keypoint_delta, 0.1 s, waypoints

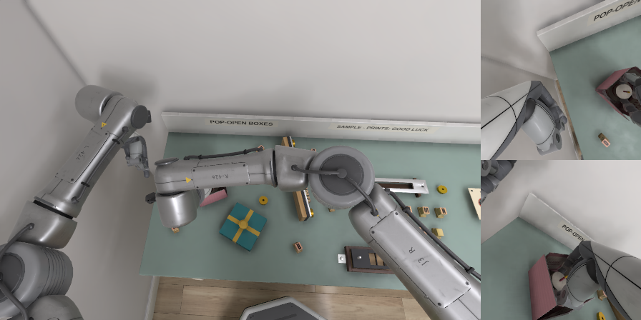R -105 738 301, 9 99 11, 30 -13 95, 21, tips 14 25 134, 16 76 135, 7 47 74, -11 45 65. L -271 669 303, 18 71 -68, 18 -71 -68, 0, tips 22 -47 87, 19 -52 134, 7 -47 80, -11 -44 72. Base. Camera 784, -1 89 46, 100 1 0

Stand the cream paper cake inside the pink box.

R500500500498501496501500504t500499500i500501500m500500500r500500501 L500499500502501500502501500t500500500i500501500m500500500r501500500 B500500500
